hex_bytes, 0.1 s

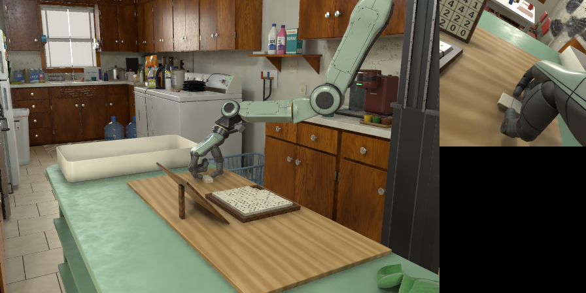R -46 426 1360, 6 99 -13, -93 1 -36, 16, tips 23 32 129, 23 81 131, 8 52 89, -13 48 79. Camera 446, 0 22 98, 100 0 0

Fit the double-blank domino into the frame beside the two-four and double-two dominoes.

800800800800800800E0B7F28198008037E8801800800800800800800
